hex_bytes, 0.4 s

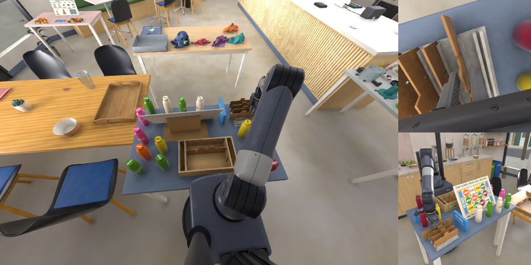R 360 683 607, 0 100 -1, 12 -1 -99, 19. Base. Head -6 57. Camera 1602, 0 84 54, 100 0 0

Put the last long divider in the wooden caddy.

800800800800800800FF2800800800800800
